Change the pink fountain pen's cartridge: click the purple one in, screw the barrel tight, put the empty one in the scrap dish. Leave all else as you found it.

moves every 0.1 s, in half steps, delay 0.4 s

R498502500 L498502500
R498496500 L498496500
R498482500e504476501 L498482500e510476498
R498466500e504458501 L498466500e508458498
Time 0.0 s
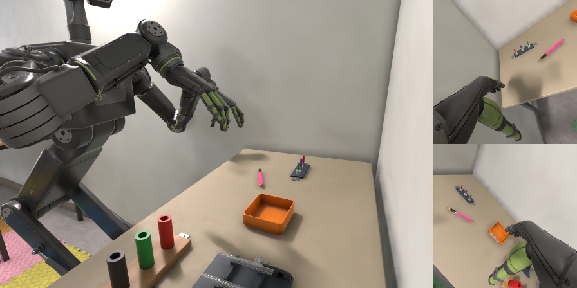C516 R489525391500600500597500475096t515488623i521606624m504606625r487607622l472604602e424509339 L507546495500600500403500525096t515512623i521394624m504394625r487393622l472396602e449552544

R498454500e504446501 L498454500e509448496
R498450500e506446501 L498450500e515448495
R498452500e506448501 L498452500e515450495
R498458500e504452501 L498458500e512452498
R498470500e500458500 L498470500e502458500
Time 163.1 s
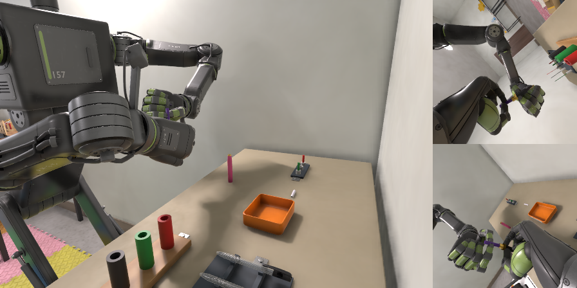C516 R473525371468522592592532524000t512538605i518556609m506545563r490543556l478541551e395531341 L474514370543488411590506543000t516462605i519447608m506455563r490458556l478459551e492484487

hold
hold
hold
L502518500503500503500
L502520500503500505500
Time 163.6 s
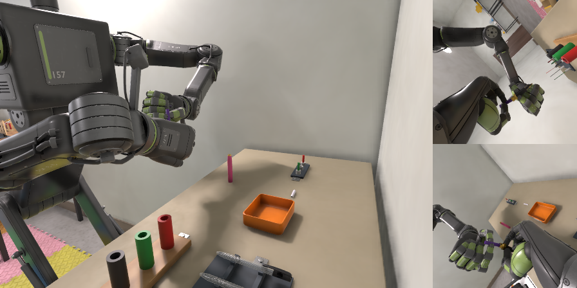C516 R473526371468522592591533524000t512538604i518557609m506545563r490543556l478541551e396531341 L475514370543486411590504543000t516462605i519447608m506455563r490457556l478459551e492484487

Rt508514492i504483488 L502522502503502505500
L504522501503502505500
L504524501
L502524500
hold
hold
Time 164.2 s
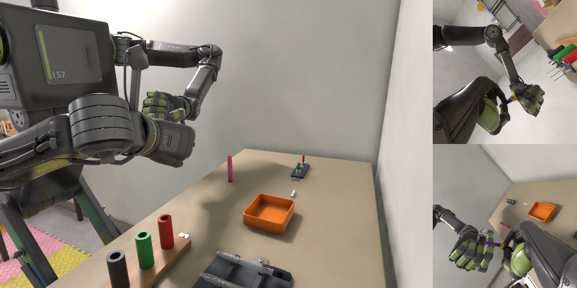C516 R473526371468521592591533524000t512538605i518557609m506545563r490543556l478541551e395531341 L475515370543487410591507542000t516462605i519447608m506455563r490457556l478459551e492484487

hold
L502522502503500505500
L502522502502502512500
L502524502503504514500
L502524500503504514500
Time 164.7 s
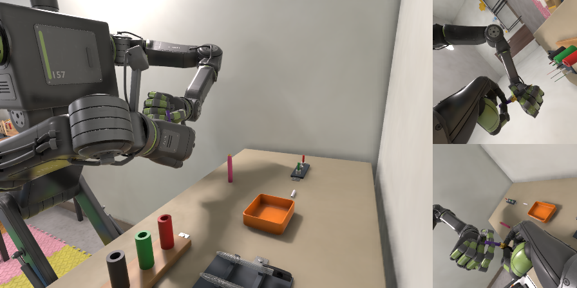C516 R473526371468521592591533524000t513538605i518557609m506545563r490543556l478541551e395531341 L475515370542488410591508542000t515462605i519447608m506455563r490457556l478459551e492485487

L502522500502502512500
L502522502502502510500
hold
hold
hold
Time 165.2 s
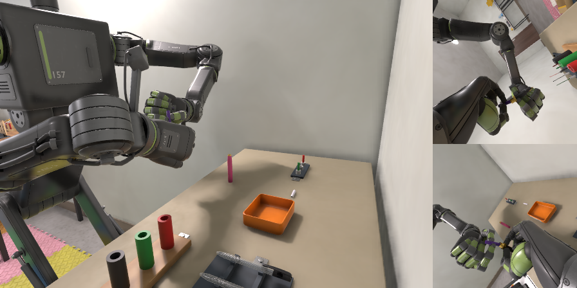C516 R473526371468521592591533524000t513538605i518557609m506545563r490543556l478541551e395531341 L475516370541491409590517539000t513461605i519447608m506455563r490457556l478459551e492485486

L500524500502488498500e498516502
L498524498501474496500e497530503
L498524498503468495500e495536503
L498522500503470495500e494534499
L500524502504490491500
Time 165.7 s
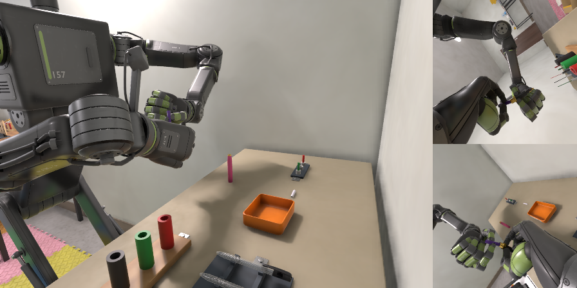C516 R473526371468521592591533524000t513538605i518557609m506545563r490543556l478541551e395532341 L475516370543491410589519541000t513461605i519447608m506455563r490457556l478459551e492486486

L502526502503514485500
L507526503504526483500
L507528503504530483500
L507528503505530487500
L504526501506524491500
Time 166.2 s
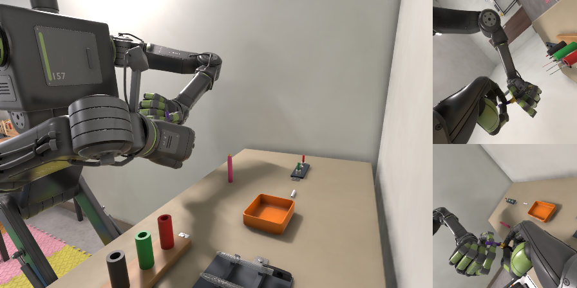C516 R473526371468521592591533524000t513538604i518558609m506545563r490543556l478541551e396532341 L475516370553487416585513552000t513461605i519447608m506455563r490457556l478459551e492491487

L504524501504502499500
L502524502503480505500
L502524502503480503500
hold
hold
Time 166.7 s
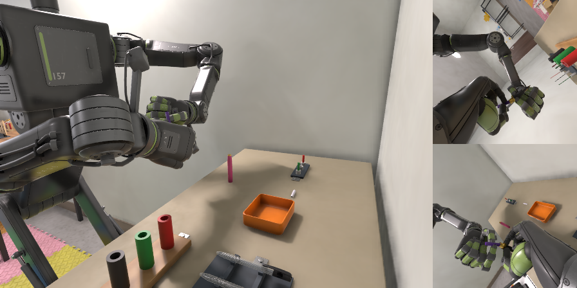C516 R473526371468521592591533524000t513538605i518558609m506545563r490543556l478541551e396532341 L474517370535484408594504534000t513461605i519447608m506455563r490457556l478459551e493484485

hold
R499486504498496490500 L504526501505500505500
R499486504496494482500 L506528501506502509500
R499486504495494478500 L506528501506502511500
R501484504495494477500 L508530500506502511500
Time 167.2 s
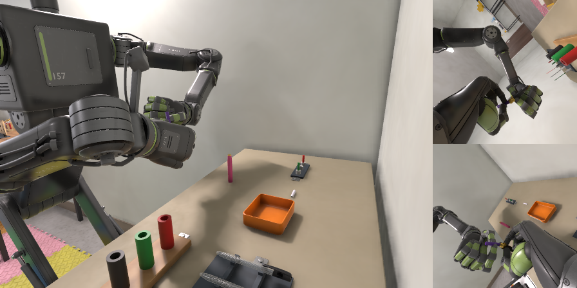C516 R473526371468521592591533524000t513539605i518558609m506545563r490543556l478541551e396532341 L475517370543484411590506542000t513461605i519447608m506455563r490457556l478459551e492488487

R501484504495492477500 L508530500506502511500
R499484504498494480500 L508528500506502509500
R497484503499496486500 L508528500
Lt510479485i505522482
hold
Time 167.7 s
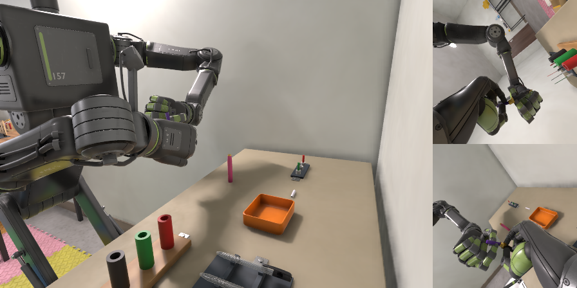C516 R473527371467530590594520528000t513539605i518558609m506545563r490543556l478541551e397532342 L475518369541490409591513540000t511460604i519447608m506455563r490457556l478459551e492487486

hold
L505514503
L503504503
R497488503 L501498504
L498496502
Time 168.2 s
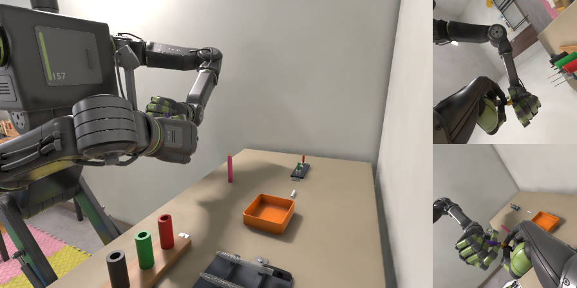C516 R474527371467531589594516529000t513539605i518559609m506545563r490543556l478541551e397532342 L475519369540491409591515539000t509459604i519448607m506455563r490457556l478459551e492487485

R496496501498500498500
hold
L502506502
L502506502502500500500
hold
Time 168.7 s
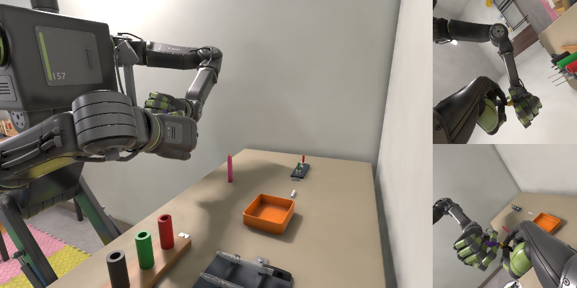C516 R474525372467532589594515529000t515538605i518558609m506545563r490543556l478541551e397531342 L474516369541492409591515540000t509459604i520449607m506455563r490457556l478459551e492486487

Lt509485490i504517488
L503506503t503495497i501506496
L503504503t500501500i500499500
L503502503500500500500t500503500i500497500
L500502502t501505500i500496500
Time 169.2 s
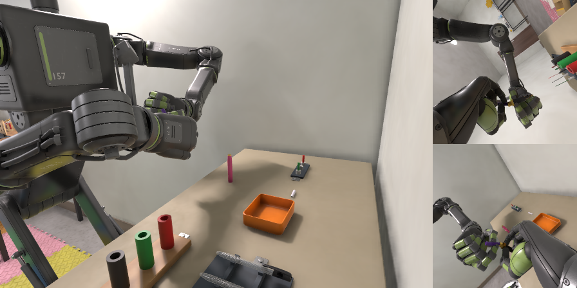C516 R474525372467532589594515529000t515538605i518558609m506545563r490543556l478541551e397531342 L474516369541493409591515539000t509459604i520449607m506455563r490457556l478459551e492486487

Rt503515491i504483489 Lt503518501i498482499m500501505r500502503l500500503
L498496500t504521502i497477499m500502507r500501503l500501503
L495486503t506514502i498484500m500501509r500502507l501502506
L491474508m500500506r500500504l500501503
L488460511498500500500m500499504r500500504l500500503e501470516
